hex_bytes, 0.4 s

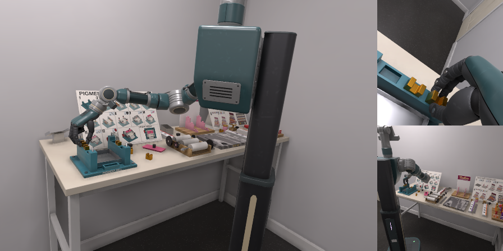R -401 327 888, -1 100 0, -76 -1 -65, 12, tips 15 32 124, 23 59 125, 6 59 125, -10 42 56, -22 41 51. Base. Camera 1213, 2 24 97, 100 -9 0

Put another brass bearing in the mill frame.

800800800800800800E2B7EE76782D80A84281380383F818800800800800800800800800800
